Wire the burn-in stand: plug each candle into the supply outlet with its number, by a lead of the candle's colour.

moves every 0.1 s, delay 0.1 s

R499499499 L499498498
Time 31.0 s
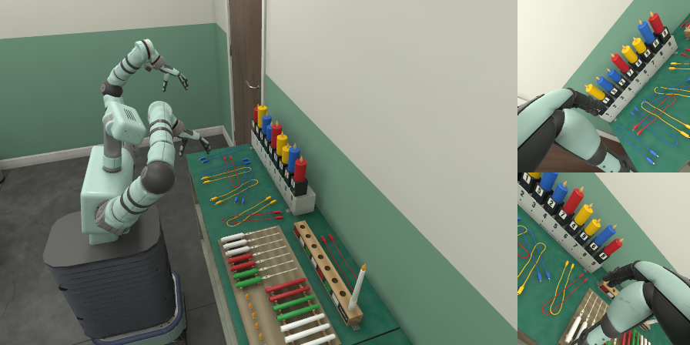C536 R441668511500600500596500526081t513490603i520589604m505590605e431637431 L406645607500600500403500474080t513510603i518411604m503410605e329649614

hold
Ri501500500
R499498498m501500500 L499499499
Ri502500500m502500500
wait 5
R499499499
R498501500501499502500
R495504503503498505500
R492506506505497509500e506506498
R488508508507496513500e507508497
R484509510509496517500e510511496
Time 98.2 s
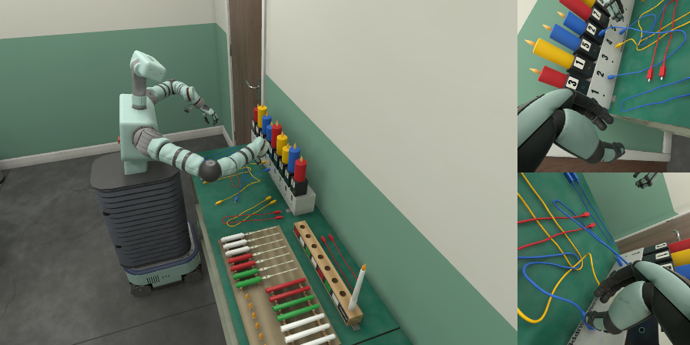C536 R501740594526596509467500594021t513522605i519556605m506556605e450694515 L434726674509598519403504526026t513482605i520444606m505443605e370697734

R468473469500509503500 L526519462500484498500t500496500i501498500
R469474469500510503500 L527520462500484498500t500495499i500500499m500501500e549521456
R470473469500510502500 L527520462500484498500t500500501i500498500m500498500e544513454
R469473469500510502500 L526519463500484498500e539508453
R469473469500509503500 L526519463500484499500
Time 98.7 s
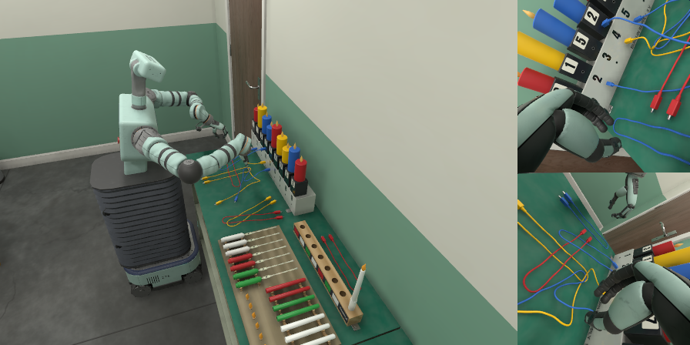C536 R485726576525597504485500599021t513522605i520556605m505556605e434678495 L449737652507597523400508496016t513475603i519446604m505446605e400706712

R469473469500509503500 L523520467500486499500
R469473469500510502500 L519521474500488499500
R470473470500510502500 L512519485500492499500
R471474472500509502500 L505515495499496499500
R476479477500507502500e461475500 L501509500
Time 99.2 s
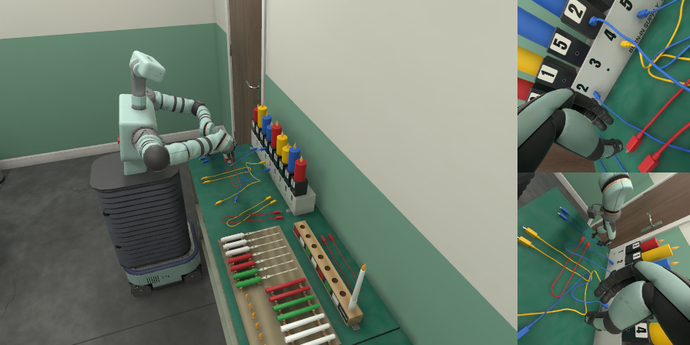C536 R467711557522598499505500600021t513522605i520556605m505556605e403650487 L461749636503597525405511472021t513478605i520444605m505444605e412712690

R484485484500505502500e474488500 L499503501
R492491491 L499500501500500500500
hold
R498498500
R498498500
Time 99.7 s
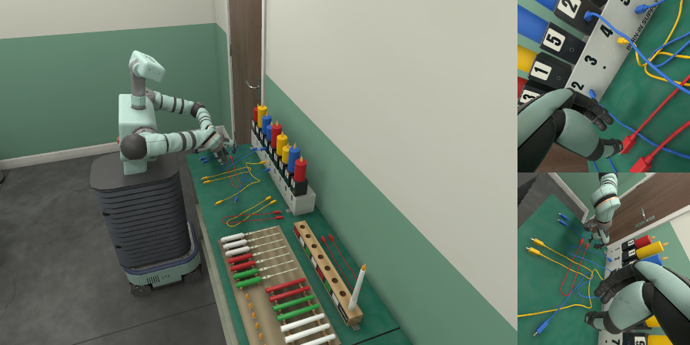C536 R461706551520598498511499599021t513522605i520556605m505556605e395647487 L462751636503597525405511471021t513478605i520444605m505444605e412712689

hold
hold
hold
R498499501
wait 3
L499502502
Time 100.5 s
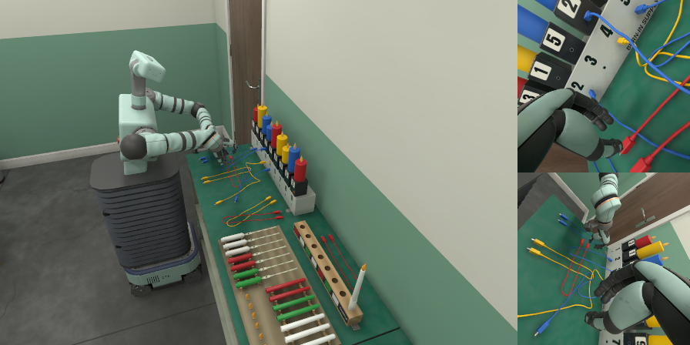C536 R461706551520598498511500599021t513522605i520556605m505556605e395646487 L462751636503597525405511471021t513478605i520444605m505444605e411712689

L499507504
R499498501 L498514507499499500500
L498518509
L499518508
L499516506
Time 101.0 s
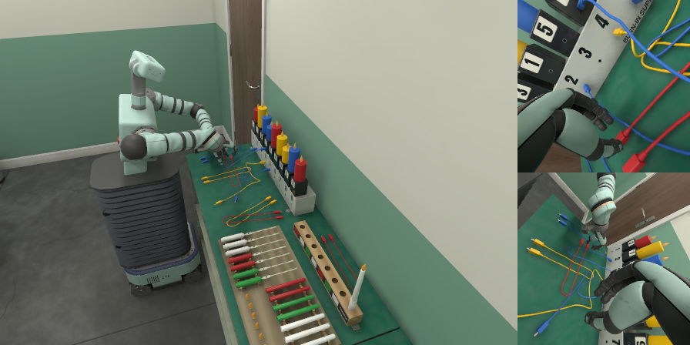C536 R461706551520598498511500599021t513522605i520556605m505556605e395647487 L461757639503597524405510470021t513478605i520444605m505444605e409715691

L499511504499500500500
L499506502
hold
Lt500496499i500502500m500502500
Lt500494500i500504500m500504500
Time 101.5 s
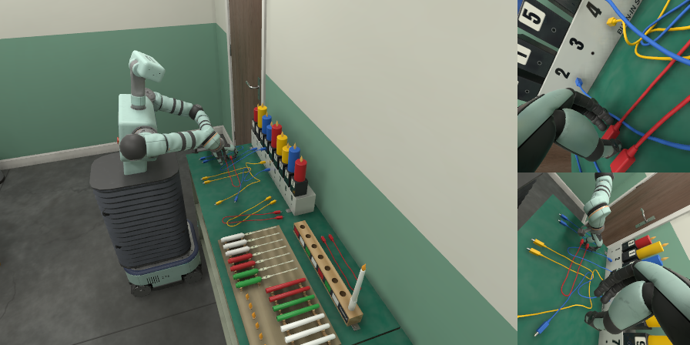C536 R461706551520598498511499599021t513522605i520556605m505556605e395647487 L461762640503597523405510470021t512477605i520444605m505444605e408717692

Li500504500m500504500
Li500505500m500504500
Lt501495500i500504500m500504500
Lt502495499i500501500m500501500
Lt502487496i499505498m500505498
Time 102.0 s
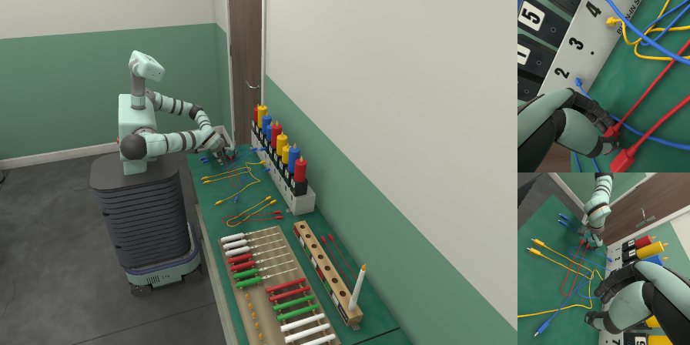C536 R461706551520598498511499599021t513522605i520556605m505556605e395647487 L462762640503597523405510470011t511473605i520450605m505449605e408717692

Lt503479492i499509497m499509496
Lt504476490i498511496m499511495
L499497501t504478490
L499492501t504478490i498511495
L499482501500501500500t503481492i499510496m500509496
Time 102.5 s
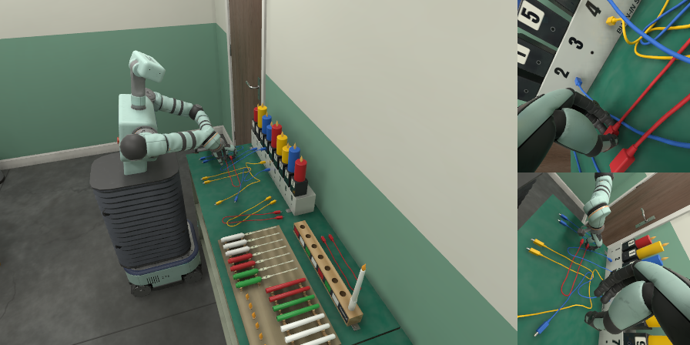C536 R461706551520598498511500599021t513522605i520556605m505556605e395647487 L462762641503597523405510470006t512470604i519451605m505450605e408717692

L500473500500502500500t502486495i499508497m500507497
L502471498500506500500
L504475498500510501500
L506482498500514501500t502486495i499507497
L508488497500516501500e501487509
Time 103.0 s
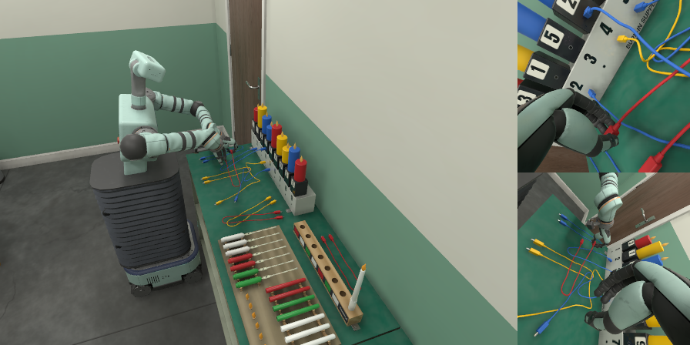C536 R461706551520598498511499599021t513522605i520556605m505556605e395647487 L463750640504597523403509479007t512470604i519451605m506450605e410711695

L509492497500517500500i499507498e500488509
L509494497500517500500
L508495497500517501500t502485495
L508494497500517501500i499508497
L509494497500517501500t502486495i499507497
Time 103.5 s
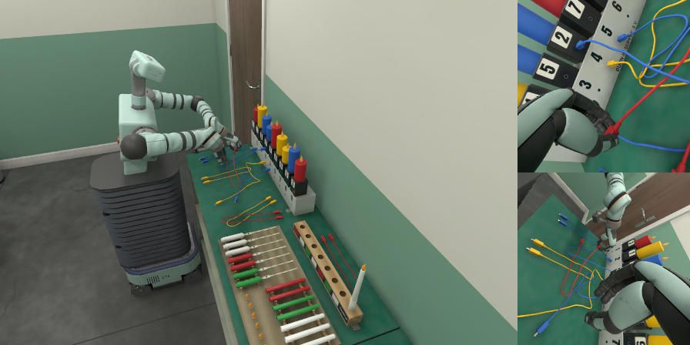C536 R461706551520598498511500599021t513522605i520556605m505556605e395647487 L468747638509597521401507511007t512470604i519451605m506450605e409706699

L508495497500517501500t502487495m499506497
L508495498500517501500t502487496i499506498
L508495498500517501500
L508495497500517501500t502486495i499507498
L508495497500517501500
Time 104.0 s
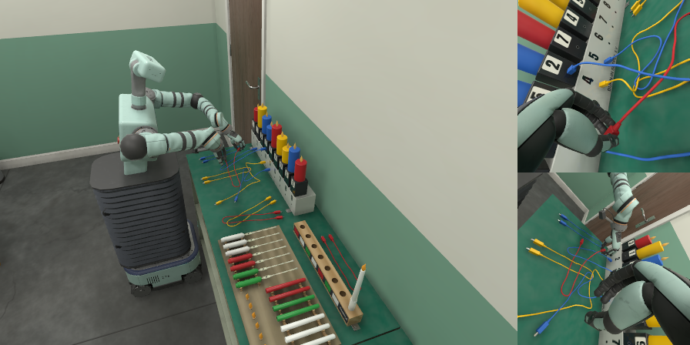C536 R461706551520598498511500599021t513522605i520556605m505556605e395647487 L474745636513597518409505542007t512470604i520451605m505450604e409703702

L509494497501517500500
L509494497501517500500t501487496m500506498
L508495497500517501500
L508495497500518501500
L508494498501518500500t501488496i499506498
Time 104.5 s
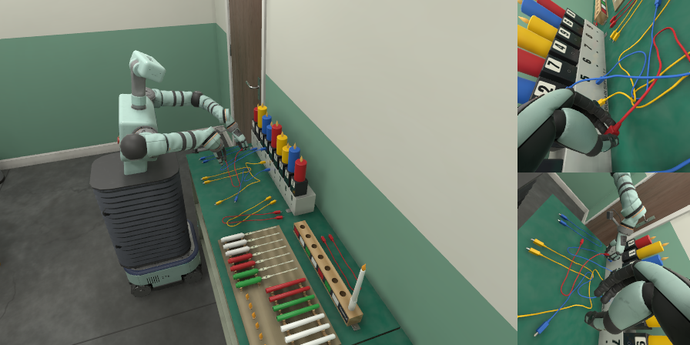C536 R461706551520598498511500599021t513522605i520556605m505556605e395646487 L479743634517598514427502569007t512470604i520451605m505450605e410700702

L508495497501517500500
L508499497501517500500
L509504498501517500500
L509511498501516500500t501489496i499505498m499505498
L509516499500513499500t501490497
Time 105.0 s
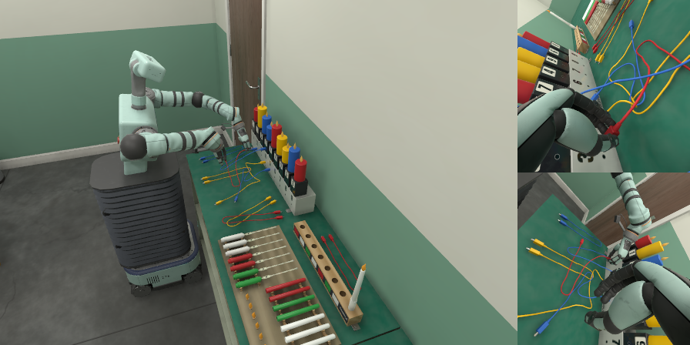C536 R461706551520598498511500599021t513522605i520556605m505556605e395646487 L485742632520598510454500589007t512470604i520451605m506450605e412700697

L510520501500509499500
L511520503501505500500t501489496
L508515503t501487496i499506498
L504509502500501499500t501487495m500506497
L501504502t501488496
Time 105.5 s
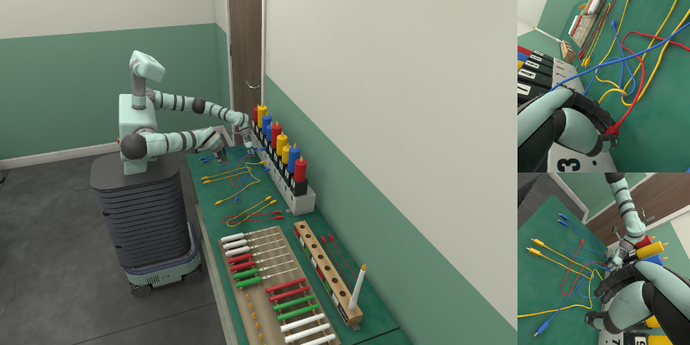C536 R461706551520598498511500599021t513522605i520556605m505556605e395646487 L491753632521598507468500595007t512470604i520451605m505450605e414706689

Lt501491497i499505498m500505498
Lt501490497
Lt501489496
L499498500t501488496i499506498
L501498501t501487496m500506497
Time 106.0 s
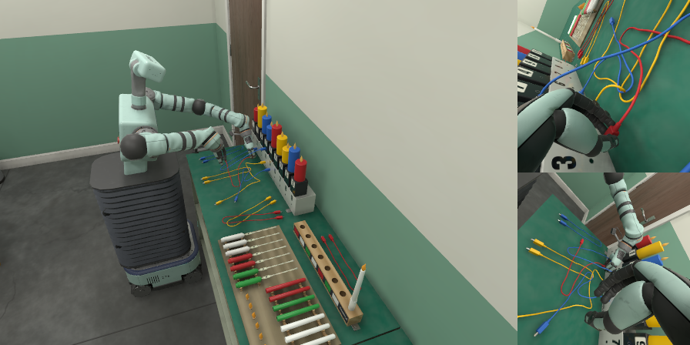C536 R461706551520598498511500599021t513522605i520556605m505556605e395646487 L492754632522597507468500595007t511471604i519451605m505450605e414707688

L505498502
L508498503500499500500
L509498503
L507498503
L505498503
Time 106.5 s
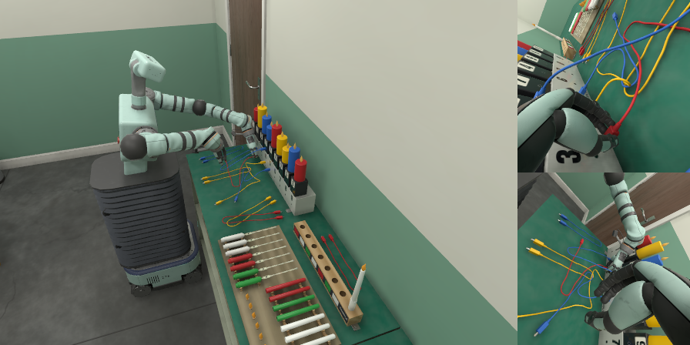C536 R461706551520598498511500599021t513522605i520556605m505556605e395646487 L495754633521597507467500595007t511470604i519451605m506450605e416706685

L503498502t502485494i499507497m499507497
L503498502t502484494i499508497
L503498503501501499500
L502498503501503499500
L502498503500504500500t501482493i498509497m500508496
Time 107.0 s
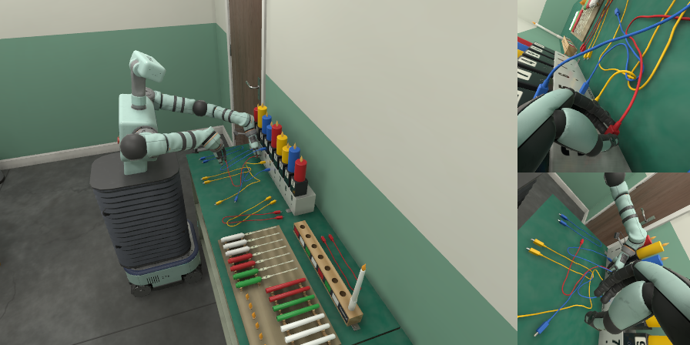C536 R461706551520598498511500599021t513522605i520556605m505556605e395646487 L498754634522597508468500595007t513470604i520451605m505450605e417705682

Lt500480491i498510496m500510495
Lt500478490i498512495
hold
Lt499479491
L499499502t502468482i496518492m498516491
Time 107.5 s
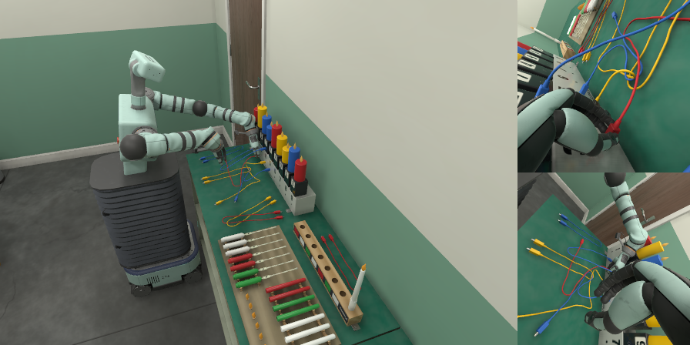C536 R461706551520598498511500599021t513522605i520556605m505556605e395647487 L499754634521597507472500596006t514469604i520451605m506450604e417705680

L498499502t503462476i496521490m498519489
L498499503t504461475m498520489
L500499502t504460474m499520488
L502499503500501499500i495521489
L503499504500504498500
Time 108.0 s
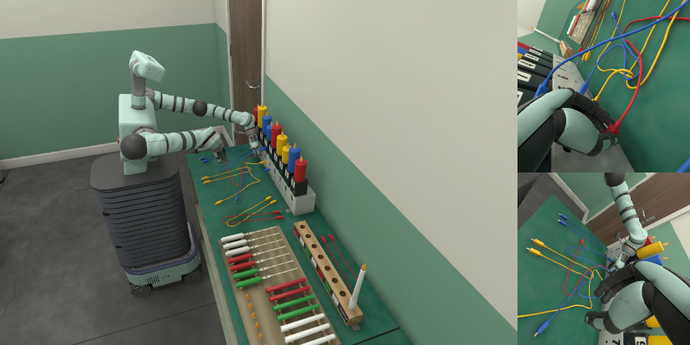C536 R461706551520598498511500599021t513522605i520556605m505556605e395647487 L498754635522597507472500596005t513469604i519451605m505451604e417705681

L504499505501506497500
L503499504502506495500
L504500504501504494500
L506500504
hold
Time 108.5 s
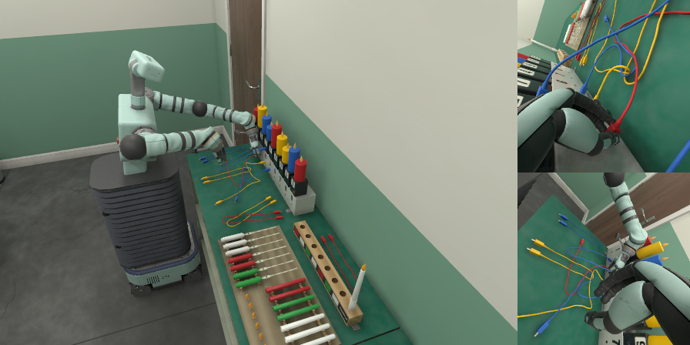C536 R461706551520598498511499599021t513522605i520556605m505556605e395647487 L500754636529596506480500598005t514469604i522451605m505451604e417706680

L504500503501500499500
hold
L502500504
Lt501462475i494523488m498519489
hold
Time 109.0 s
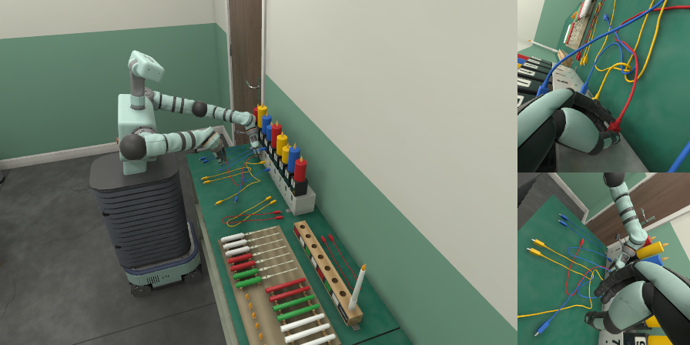C536 R461706551520598498511499599021t513522605i520556605m505556605e395647487 L501754636530595506480500598005t515469604i522451605m506451604e417705679

L500499502
L497499500
L496499499
hold
L497498500t501462476
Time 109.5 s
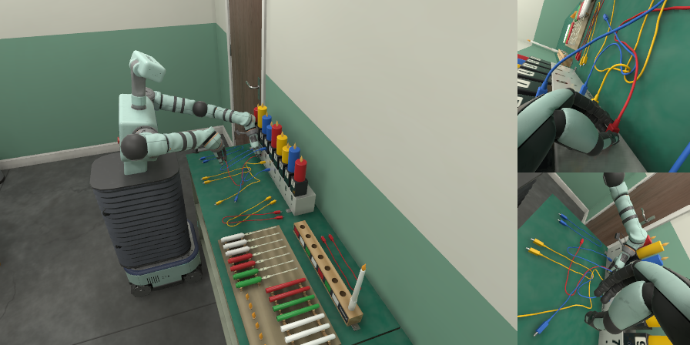C536 R461706552520598498511500599021t513522605i520556605m505556605e395647487 L500754636530595506480500598005t514469604i519450605m506451604e417706681

hold
Lt502464478m498518490
R499499499500502500500 Lt499480492i499511496m499509496
R501501498500505500500 Lt501500500i500499500m501500500
R503503495500509499500 L497499500t500501500m500499500
